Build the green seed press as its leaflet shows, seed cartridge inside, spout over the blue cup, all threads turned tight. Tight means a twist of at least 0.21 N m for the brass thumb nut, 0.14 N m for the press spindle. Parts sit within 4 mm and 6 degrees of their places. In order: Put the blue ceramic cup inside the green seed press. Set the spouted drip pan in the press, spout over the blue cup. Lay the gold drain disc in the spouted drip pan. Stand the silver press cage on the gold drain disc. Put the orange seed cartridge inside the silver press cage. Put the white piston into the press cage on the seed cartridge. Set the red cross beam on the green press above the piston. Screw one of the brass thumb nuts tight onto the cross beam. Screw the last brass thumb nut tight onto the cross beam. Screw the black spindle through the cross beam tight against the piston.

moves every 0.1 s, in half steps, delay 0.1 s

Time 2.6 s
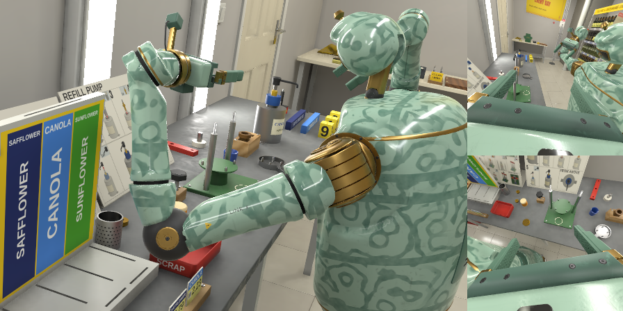C519 R578566627432573497489494599110e635577675 L497554549553506584584504446110e487618483

hold
B500497500
B501488499
B503477499
L503498508 B505467498
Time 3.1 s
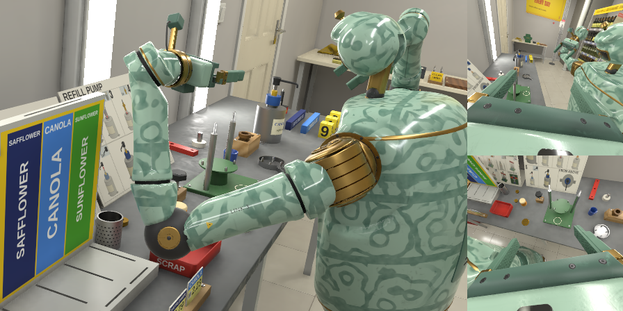C519 R579565631432573497489494599110e637577679 L498554554554506584584504446110e489618488

B506457498
R501500502 B506450497
B507444497
B507441497
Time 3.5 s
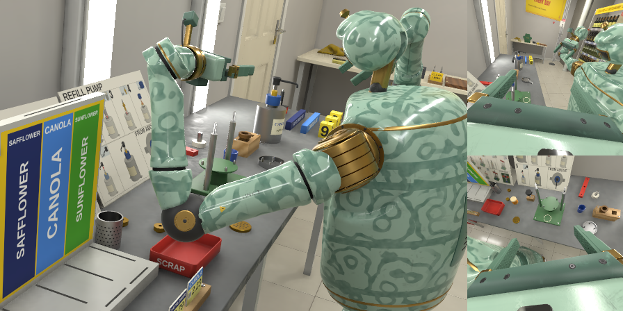C519 R587566651432573497490494599110e645578699 L505554575554506584584504445110e495618509

B507440497
B507443497
B507447497
R500498497 L500500497 B506453497
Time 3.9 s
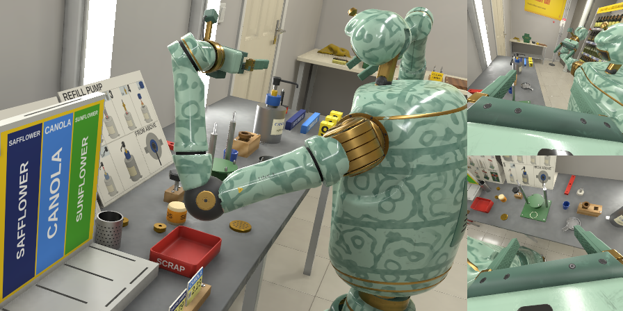C519 R596566675432573498490494599110e655578722 L514554599555506583583504445110e503618533

B505462498
B503473499
B502483499
hold
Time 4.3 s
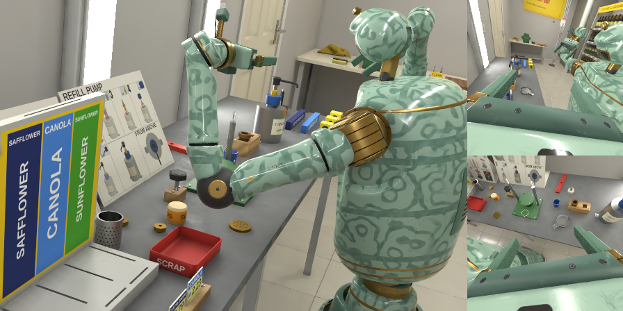C519 R601566687432573498491494599110e660577734 L519554612555506583583504444110e507618545

hold
hold
hold
hold
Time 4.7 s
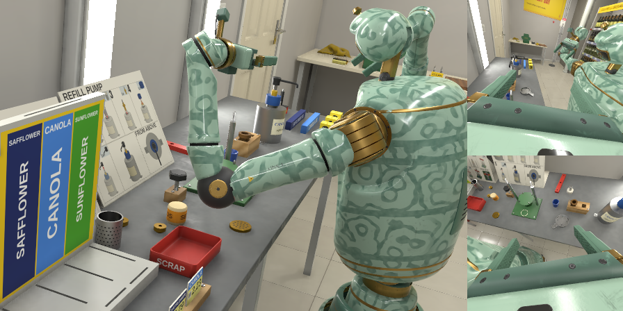C519 R601566687432573498491494599110e660577734 L519554612555506583583504444110e507618546

hold
hold
R483506500495502494500
R461516501488506487500
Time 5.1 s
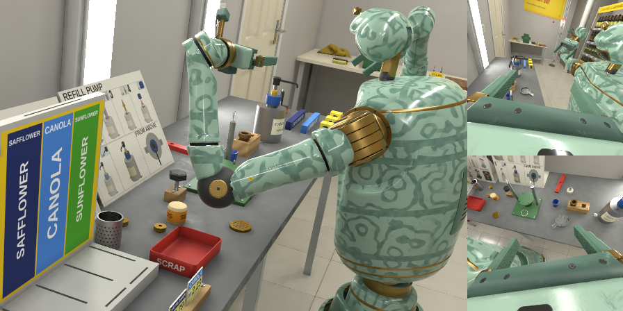C519 R600566687433574498491496600110e660577734 L519554612555506583583504444110e507618546

R443524500482510479500
R427530499477512475493
R416538500473514473500
R414544501471516474491
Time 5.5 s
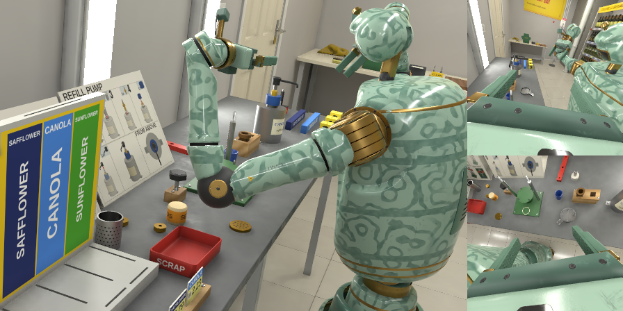C519 R585573688447584489501514599103e643576738 L519554612555506583583504444110e507618546

R414550502472518476500
R414554502475520479492
R417560502479518481500
R421564504481518484492
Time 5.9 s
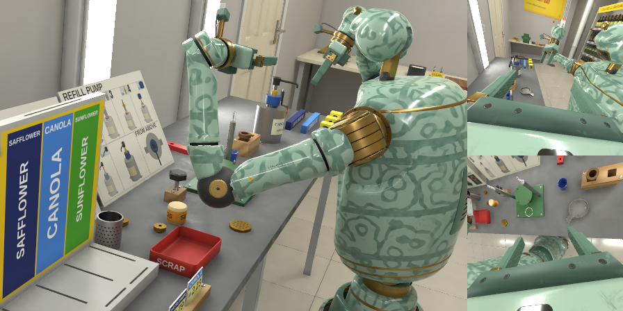C519 R567585688460589478517531594087e628583739 L519554612555506583583504444110e507618546

R425570506486518488500
R429574508493516490492
R431578511500514493500
R435578513505512496495
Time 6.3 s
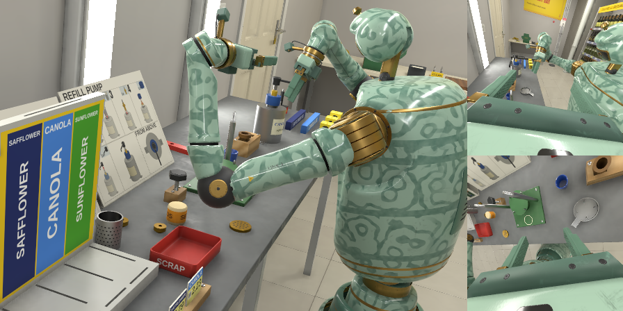C519 R551601690465591477531534589071e619591737 L519554612555506583583504444110e507618546

R438582514512510499500
R440584517517508500500
R443586520521506502500
R444586522525504504500e468532484
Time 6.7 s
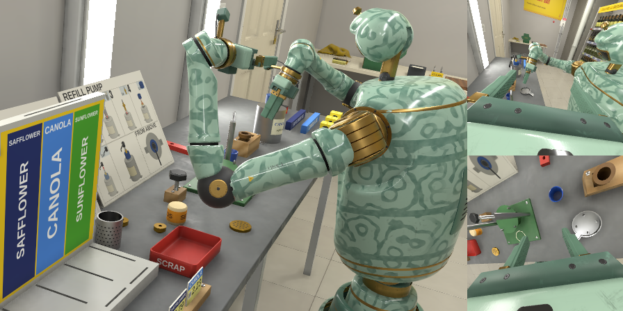C519 R538620694466593489537524590066e613597735 L519554612555506583583504444110e507618546

R447582522529502506500
R449576525532500506500
R456558525528496507500e481506491
R464544522523494508500e488492497
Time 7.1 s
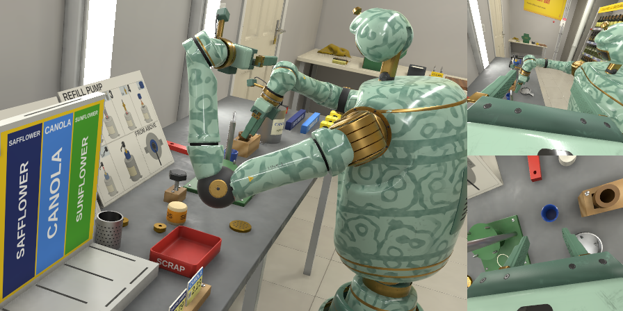C519 R527636699463593508536506593066e607601732 L519554612555506583583504444110e507618546

R475534516515496506500e493492500
R484526509e497498500
R491516504502500503500
R496506501
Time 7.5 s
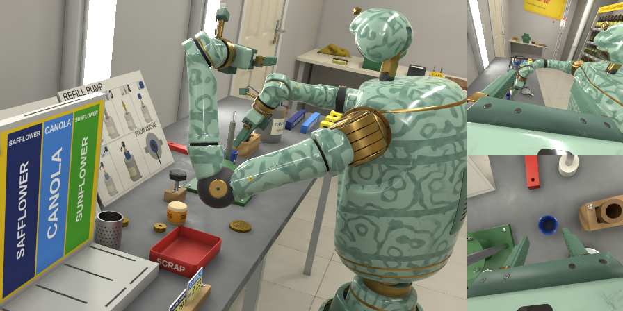C519 R523642702461591514534500594066e605600732 L519554612555506583583504444110e507618546

hold
hold
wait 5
R503498500
hold
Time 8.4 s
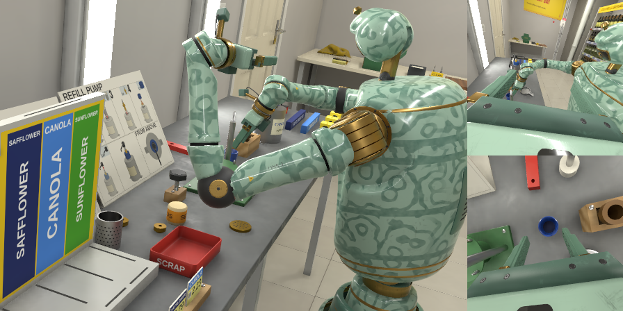C519 R523642702460591514534500594066e605600731 L519554612555506583583504444110e507618546

hold
hold
R496510505
R490524513
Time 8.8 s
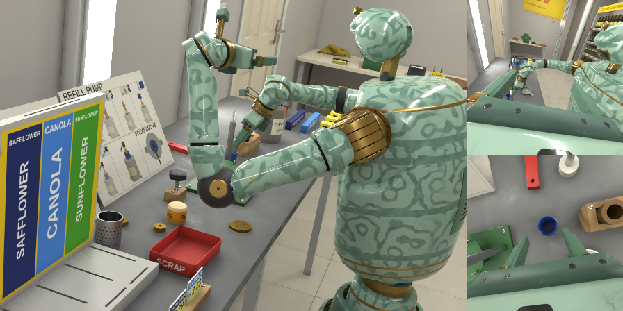C519 R522643702460591514534500594066e606601731 L519554612555506583583504444110e507618546

R486534515
R485536514
R486534511
R488530507
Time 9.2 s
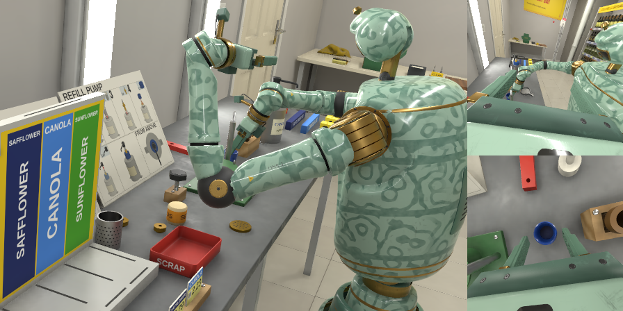C519 R519651705460591514534500594066e605605730 L519554612555506583583504444110e507618546

R490524503
R493516500
R497506500
R500502500
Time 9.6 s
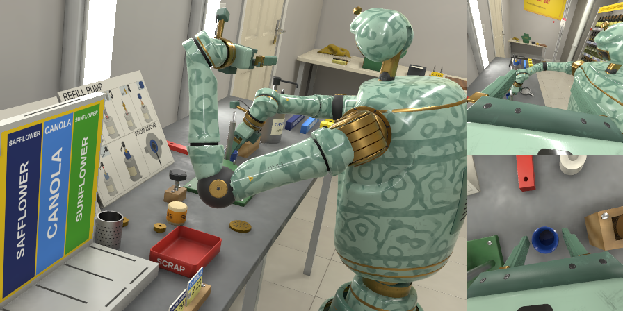C519 R517655706460591514534500594066e604607729 L519554612555506583583504444110e507618546

hold
R503498500500500500471
hold
R500498500
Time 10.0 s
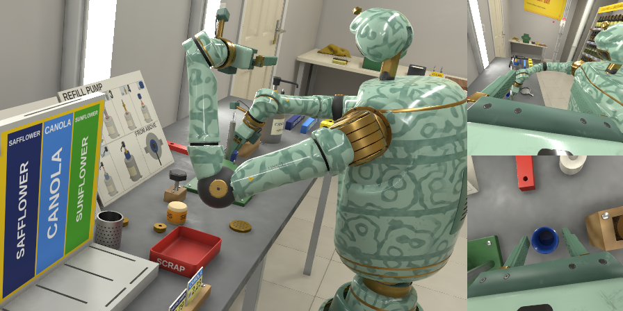C519 R518655706460591514534500594044e604607729 L519554612555506583583504444110e507618546

hold
hold
hold
R502482499500500500490
R503466498
